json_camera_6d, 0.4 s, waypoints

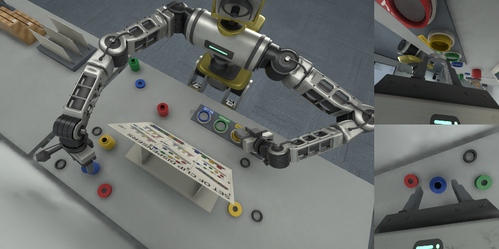R -381 144 627, -26 65 72, -80 -56 21, 72. L 236 29 731, -25 -35 90, -95 28 -16, 40. Base. Camera 744, 4 -41 -91
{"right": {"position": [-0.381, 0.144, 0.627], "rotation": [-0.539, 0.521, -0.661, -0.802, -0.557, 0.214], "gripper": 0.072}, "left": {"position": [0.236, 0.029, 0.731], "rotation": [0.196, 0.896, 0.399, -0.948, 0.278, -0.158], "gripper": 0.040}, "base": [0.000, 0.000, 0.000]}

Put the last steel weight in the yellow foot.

{"right": {"position": [-0.381, 0.151, 0.644], "rotation": [-0.538, 0.516, -0.667, -0.802, -0.557, 0.216], "gripper": 0.072}, "left": {"position": [0.235, 0.034, 0.740], "rotation": [0.193, 0.896, 0.399, -0.947, 0.276, -0.162], "gripper": 0.030}, "base": [0.000, 0.000, 0.000]}
